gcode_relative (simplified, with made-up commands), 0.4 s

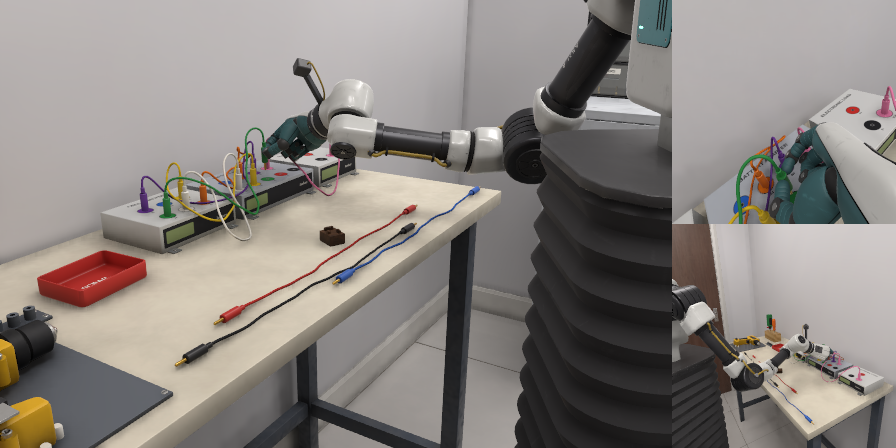R 575 -494 94, 78 7 -62, 9 -100 0, 1, tips 18 35 106, 19 57 108, 7 45 63, -10 43 56, -22 42 51. Base. Camera 377 740 390, 4 -94 -33, -100 -4 -1

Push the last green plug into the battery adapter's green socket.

G91 G1 X-3.2 Y0.0 Z-8.8 A0.2 B-1.1 C0.0 S0.0
